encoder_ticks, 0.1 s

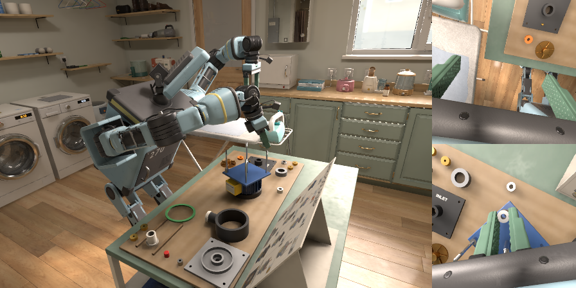R joints 139 7 -88 72 97 -80 -153, 597 46 226, 29 23 -93, 63 -78 0, 14. L joints 26 131 31 98 135 -103 27, 387 380 361, 0 0 -100, 0 -100 0, 110. Torso joints 362. Base. Camera 931 -845 633, -49 78 -39, 86 52 -5
3630,2133,1042,2864,3150,1137,308,14,2343,3536,2399,3165,3585,875,2353,110,362,0,0,2048

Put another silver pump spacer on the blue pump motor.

3623,2139,1039,2876,3143,1142,311,6,2343,3536,2400,3165,3586,875,2353,110,362,0,0,2048
